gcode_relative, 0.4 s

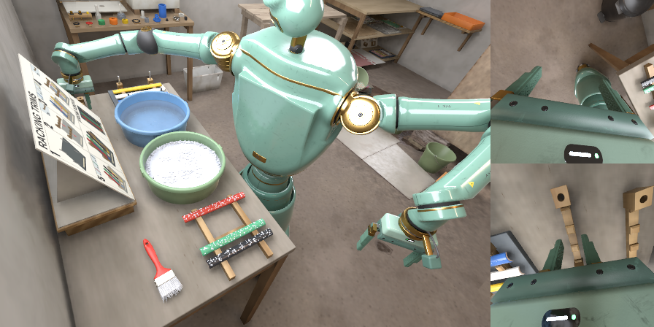R 413 -697 818, 0 1 -100, 93 -38 0, 35. L 300 470 936, 1 0 -100, 34 -94 0, 110. Base. Camera 817 303 1520, -62 -34 -70, -59 79 15

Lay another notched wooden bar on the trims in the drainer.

T1 G91 G1 X-0.4 Y-0.2 Z-20.4
